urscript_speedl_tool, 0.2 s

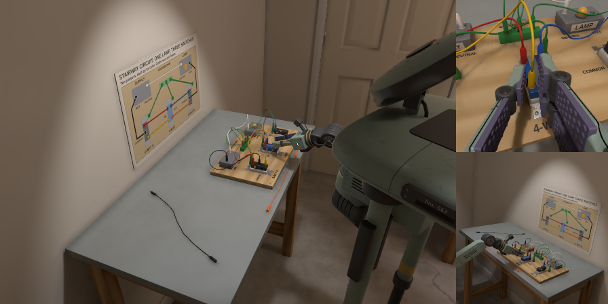R 185 744 1231, -70 44 56, 63 0 78, 14. Base. Camera 823, -1 54 84, 100 2 0

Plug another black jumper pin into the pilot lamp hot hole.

speedl(in_tool([0.002, 0.001, -0.079, 0.00, -0.04, 0.00]), a=5)
rq_move(220)
set_base([0.000, 0.000, 0.00])
